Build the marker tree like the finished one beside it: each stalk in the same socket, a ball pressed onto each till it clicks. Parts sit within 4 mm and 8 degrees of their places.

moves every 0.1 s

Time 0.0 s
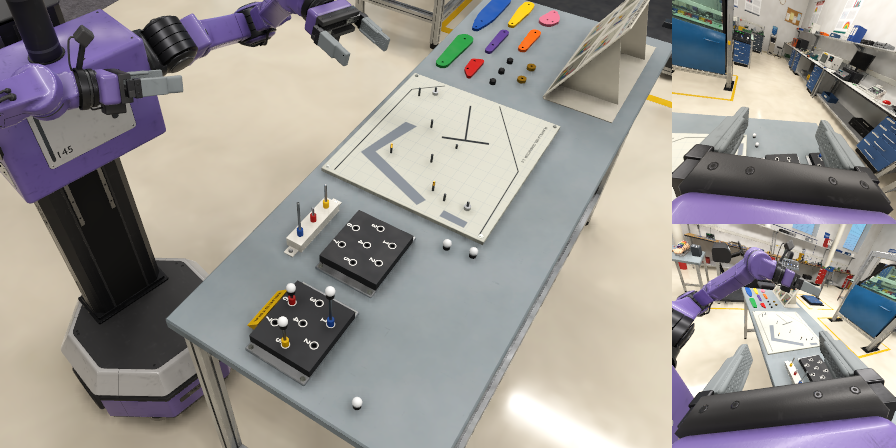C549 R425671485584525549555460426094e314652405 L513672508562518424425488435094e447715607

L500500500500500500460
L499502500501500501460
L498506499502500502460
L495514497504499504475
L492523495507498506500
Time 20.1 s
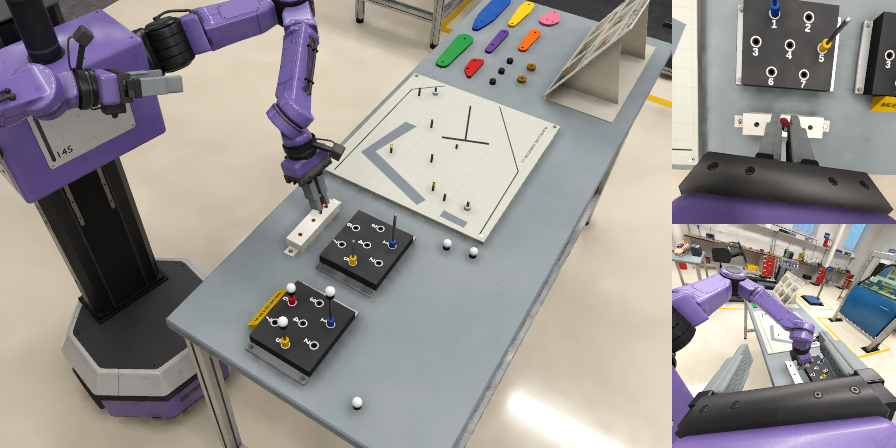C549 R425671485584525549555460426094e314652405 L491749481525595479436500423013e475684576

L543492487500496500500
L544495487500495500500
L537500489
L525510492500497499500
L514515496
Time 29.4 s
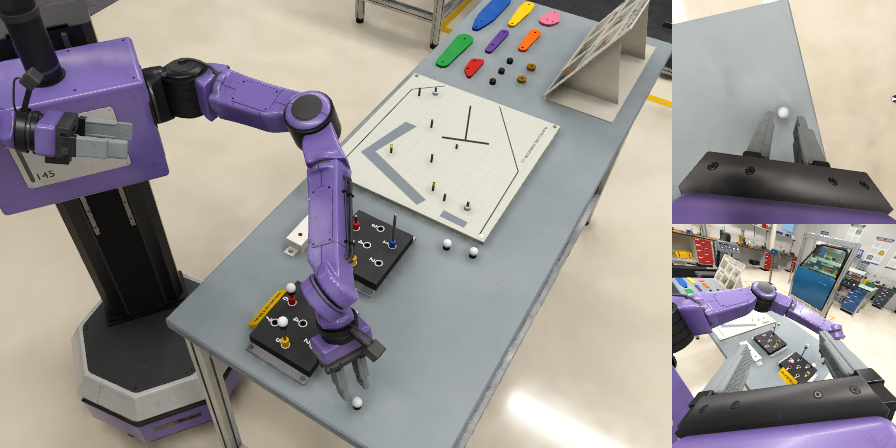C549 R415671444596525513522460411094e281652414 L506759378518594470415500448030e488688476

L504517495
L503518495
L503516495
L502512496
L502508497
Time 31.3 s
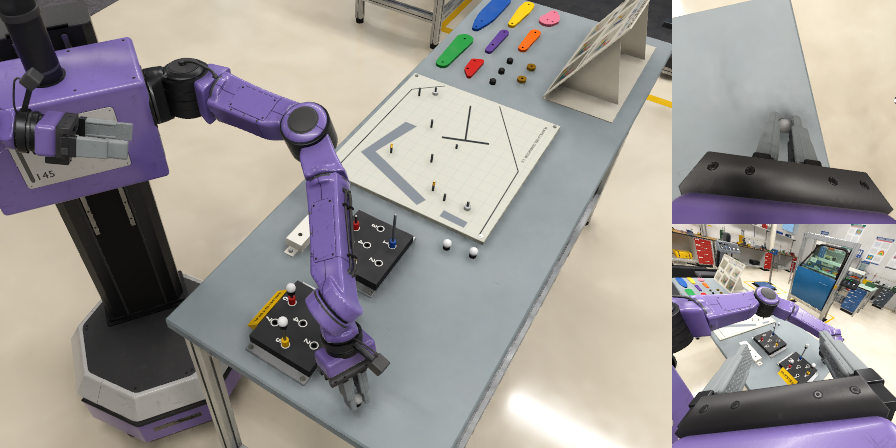C549 R415671444596525513522460411094e281652414 L507763376518594470415500447017e486690473

L500460522500497500500
L500458535500495500500
L500459544500493500500
L500460548501492500500
L499461549501492500500
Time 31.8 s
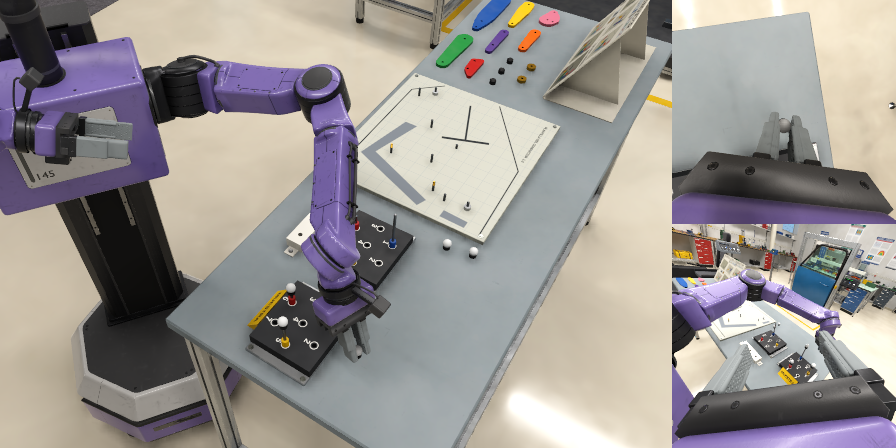C549 R415671444596525513522460411094e281652414 L508744391521593471420500441017e493681491

L499463550501492501500
L499468553501492501500
L500474557501492500500
L500484560501491500500
L500492562501490500500
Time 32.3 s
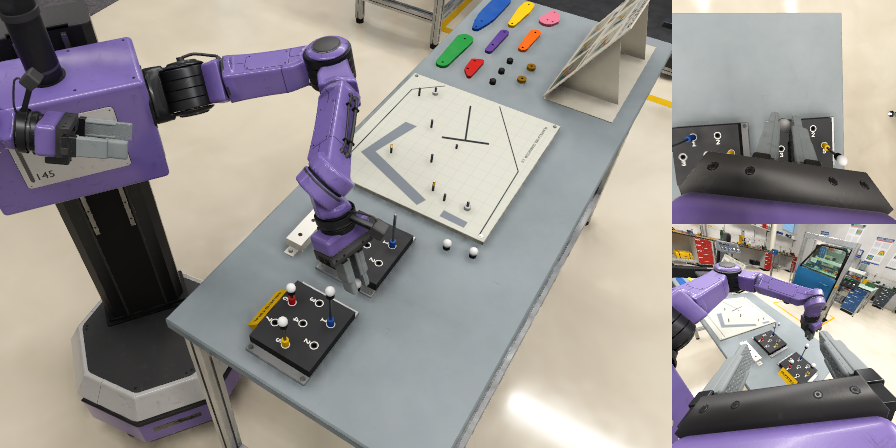C549 R415671444596525513522460411094e281652414 L507730417525593474428500431017e496682515

L500502562501490501500
L499508561501490500500
L499511558502491500500
L500512553502492500500e483537542
L500516541501494500500e483527533
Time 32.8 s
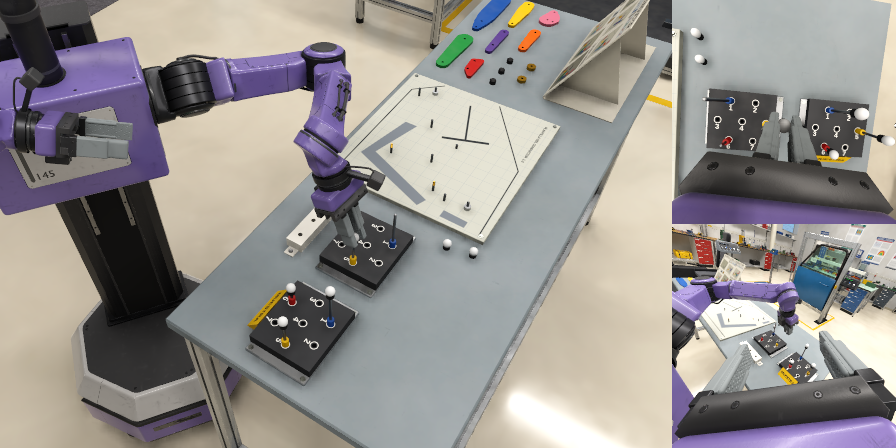C549 R415671444596525513522460411094e281652414 L507732444528593478439499421017e491701538

L500520528501495500500
L500519514
L500514505
L500508501
hold
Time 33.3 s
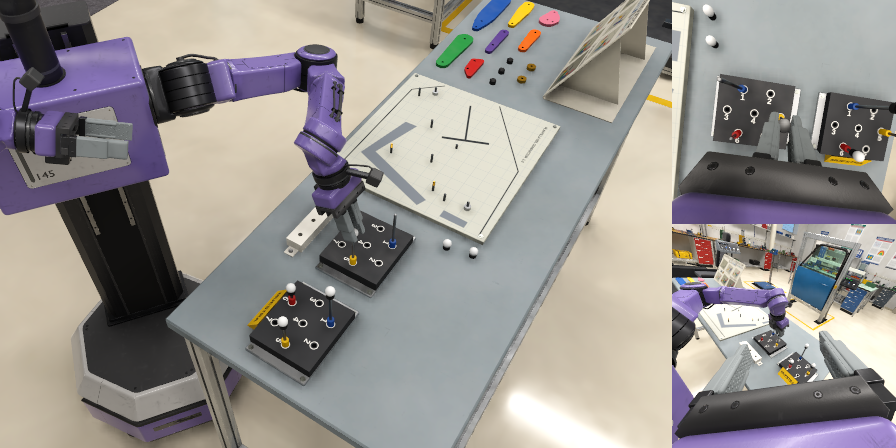C549 R415671444596525513522460411094e281652414 L507740451529594480442500418017e487706545

hold
hold
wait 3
L500503500
L500505500
L501508500
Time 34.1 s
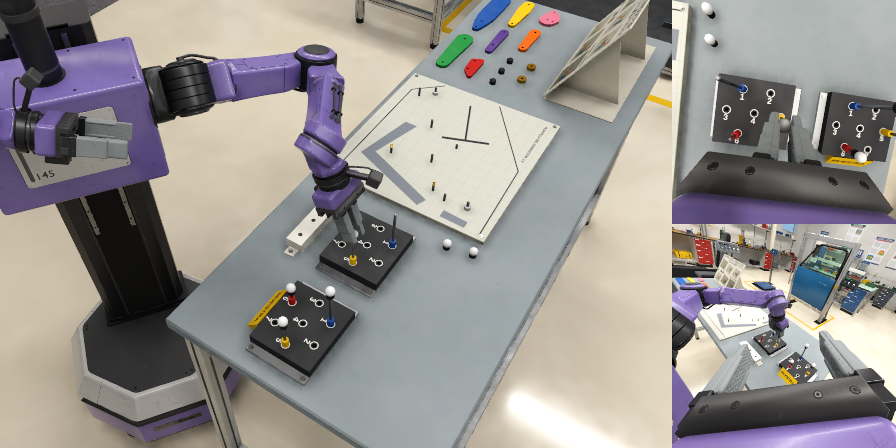C549 R415671444596525513522460411094e281652414 L507741452529594480442500418017e487706545

L500509500
L500509501
L500507501
L500504500
hold
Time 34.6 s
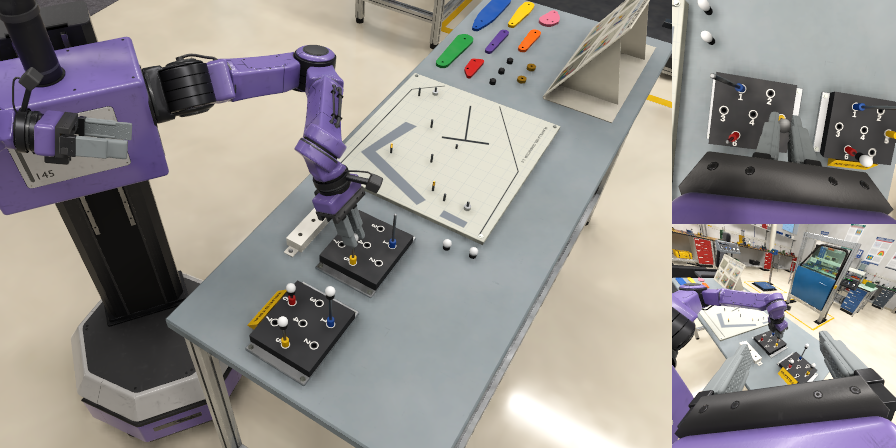C549 R414671444596525513522460411094e281652414 L507743452530593479442500418017e486707546

hold
hold
L501507500
L501511501
L502514501
L502516501
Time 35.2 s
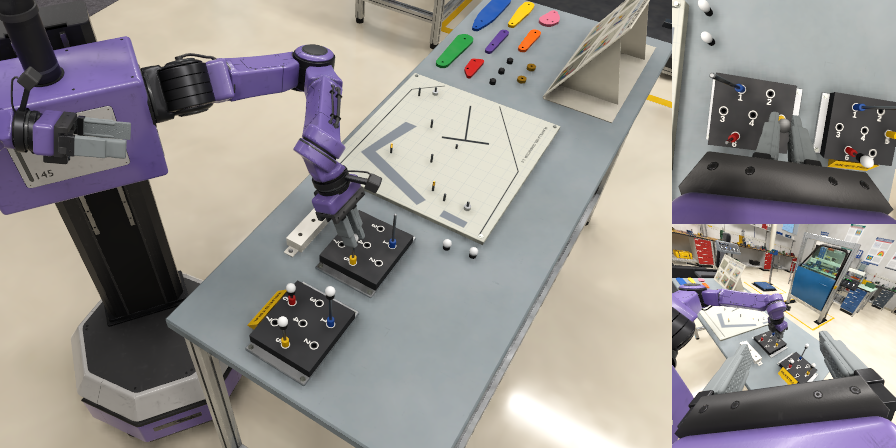C549 R414670445596524513522460411094e281652414 L508744452531593478442500418017e486707546

L502517501
L502516501
L502514501
L501510500
L501503500
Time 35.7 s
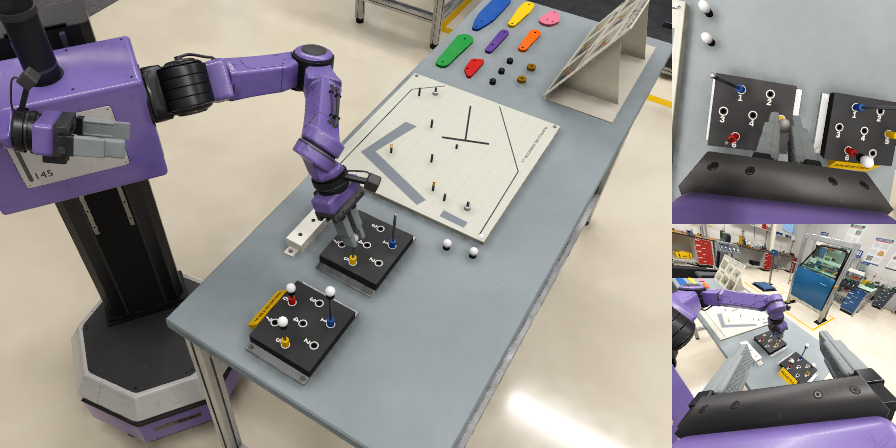C549 R414671445596524513522460411094e281652414 L507744452531593478442500418017e486707546

L500497500
L500494500
L499492500
hold
L499497500
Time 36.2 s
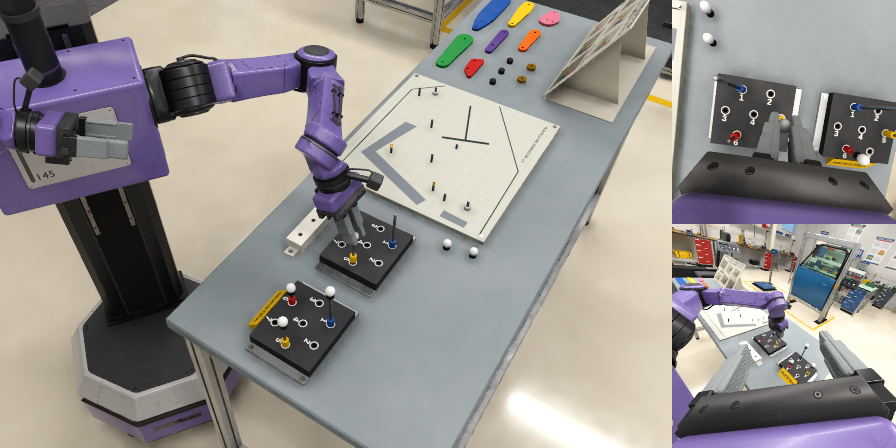C549 R415671444596525513522460411094e281652414 L508742452529593479442500418017e487706545

L500499500
hold
hold
hold
L499502501
L499505501
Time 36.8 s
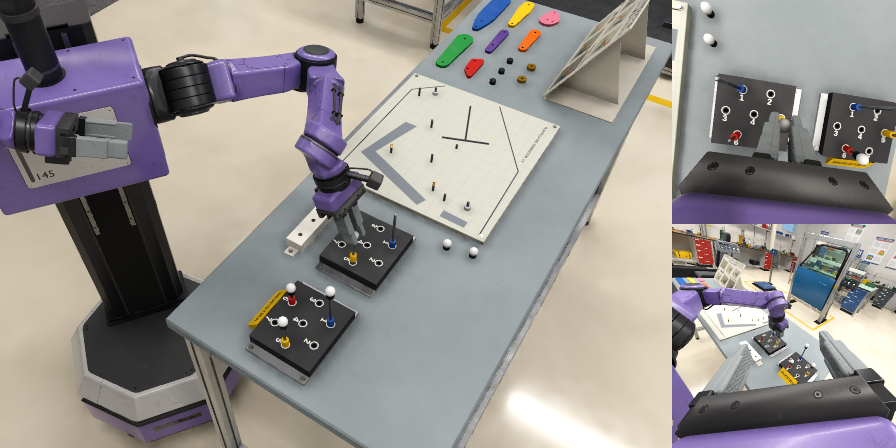C549 R415671444596525513522460411094e281652414 L508741452529593480442500418017e487706545

L499507500
L500507500
hold
L500501500500500501514
hold
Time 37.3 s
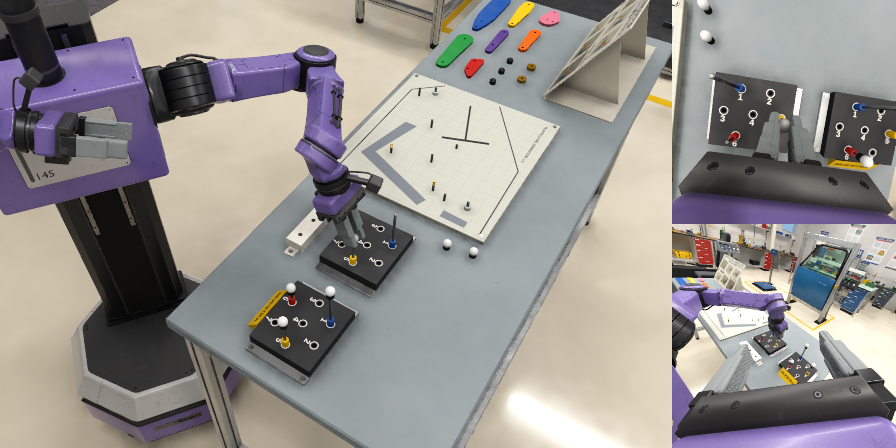C549 R415671444596525513522460411094e281652414 L508744452529593479442500418017e487707545

L500501500
hold
hold
hold
hold
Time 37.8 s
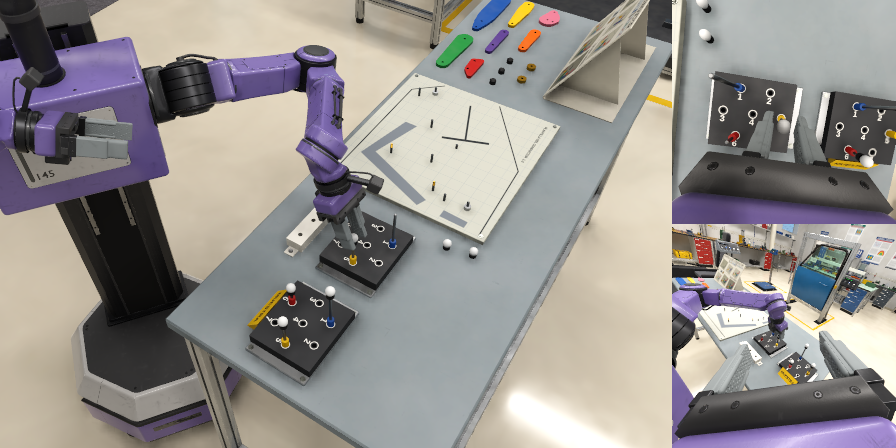C549 R415671444596525513522460411094e281652414 L508744452528594480442500418031e487707545

hold
L500495500
L500488500
L501477501
L504469501
L517469504500498499500
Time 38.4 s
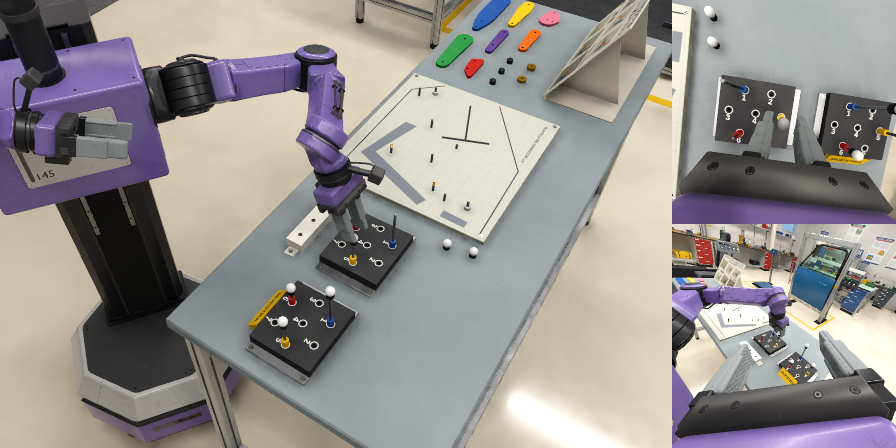C549 R415671444596525513522460411094e281652414 L508737452528594480442500418031e487706544

L532476507500497499500
L547485511500495500500
L556492513500495500500
L560500514500494499500
L560507514500494499500
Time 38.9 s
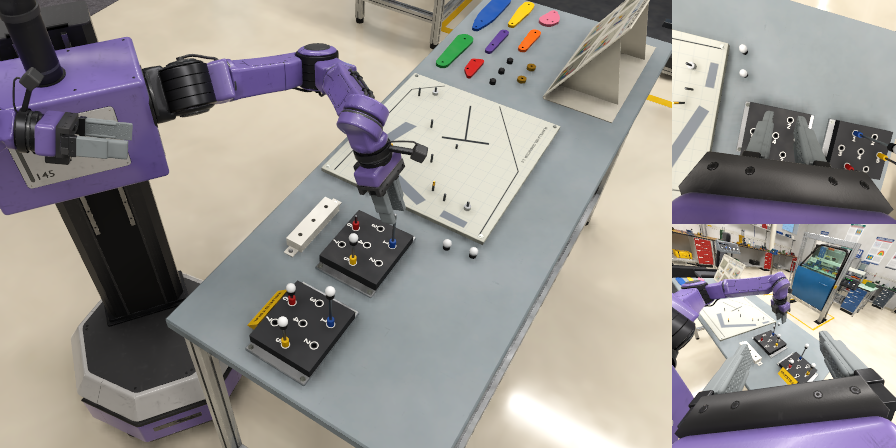C549 R415671444596525513522460411094e281652414 L529730457530594481448500414031e488704543

L557516513500494499500
L555524512500495499500
L552531512500495499500
L550535512500495499500
L545536510500495499500
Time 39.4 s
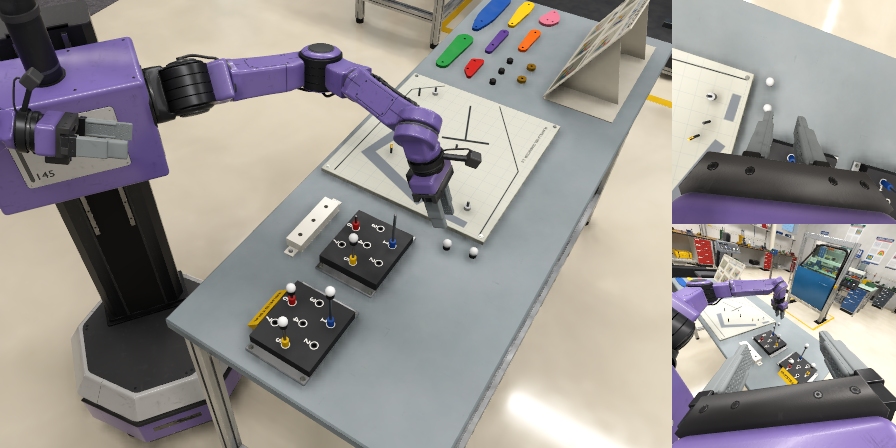C549 R415671444596525513522460411094e281652414 L555741462531594484456500410031e490702539

L540535508500496499500
L530532504
L521528501
L512522499
L506515498499499499500
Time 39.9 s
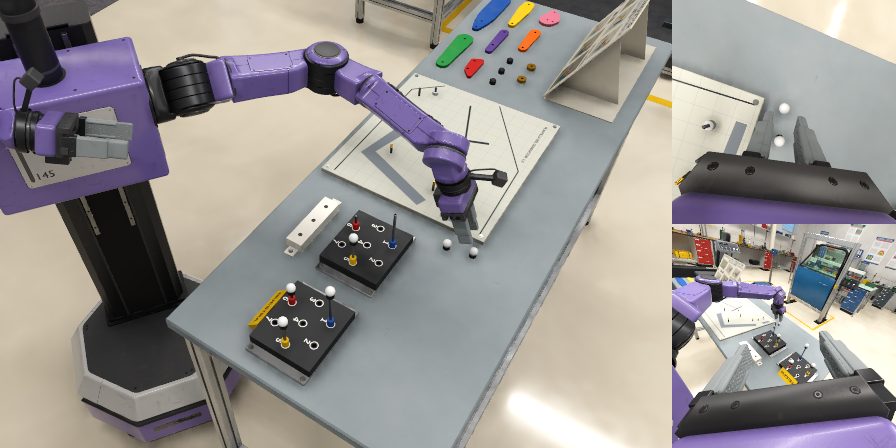C549 R415671444596525513522460411094e281652414 L568755464532594486459500409031e493697533

hold
hold
L500500500
hold
hold
L501504499
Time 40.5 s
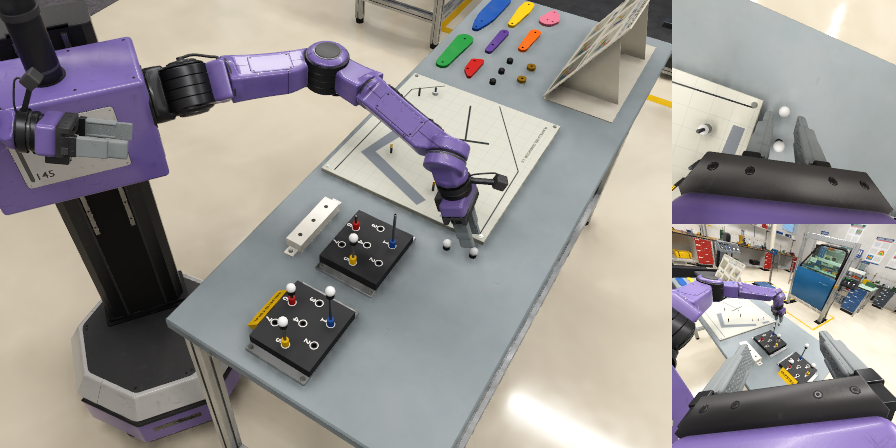C549 R415671444596525513522460411094e281652414 L569757464533593485460500408031e493697532

L502508499
L504514498
L505517497
L506518496
L505516497
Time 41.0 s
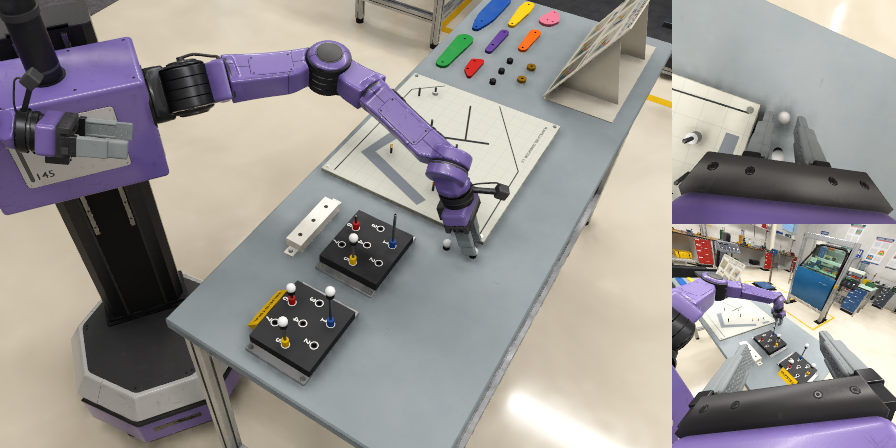C549 R415671444596525513522460411094e281652414 L571763463533593485460500408031e495695529

L504512498
L503509499
L502505499
hold
hold
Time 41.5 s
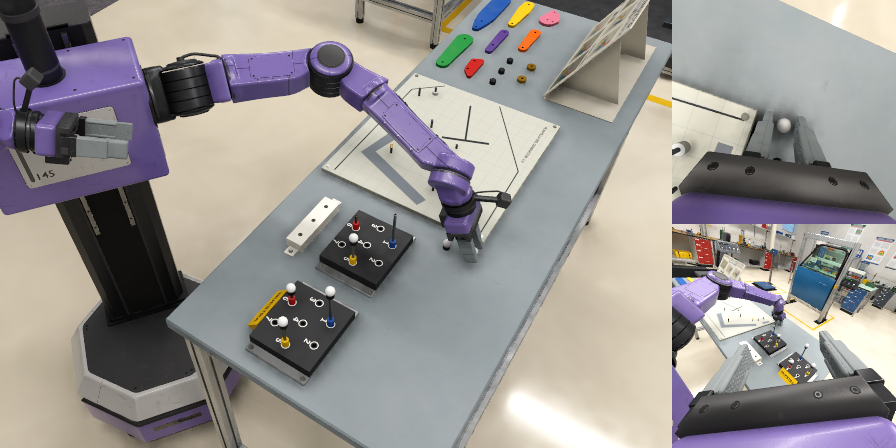C549 R415671444596525513522460411094e281652414 L572767462533593485460500408031e495693525

hold
L500499500500500500469
hold
hold
hold
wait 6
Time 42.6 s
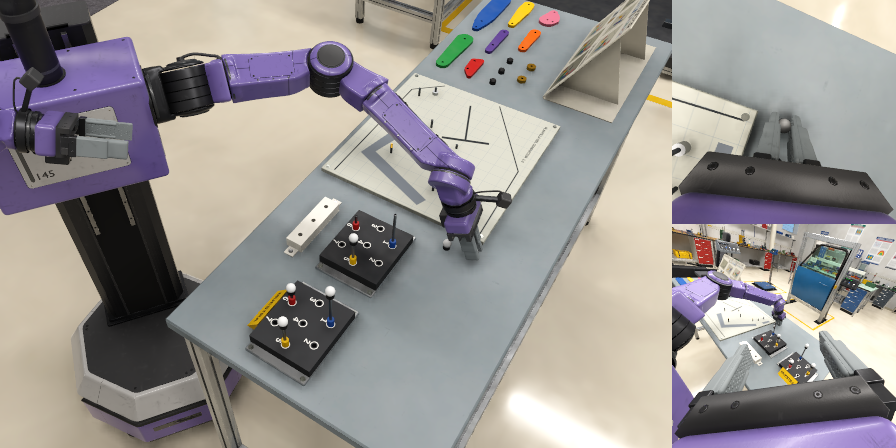C549 R415671444596525513522460411094e281652414 L573767462533593485460500408016e495693525

L499496500
L499490500
L497479500
L493471501
L481465500
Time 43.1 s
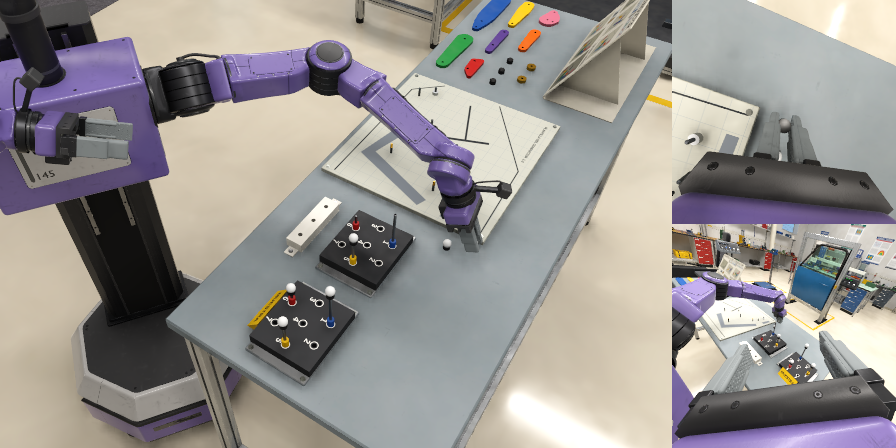C549 R415671444596525513522460411094e281652414 L571759462533593485460500408016e495694529

L468463501501501500500
L458463501
L454464501
L453466501
L452467501
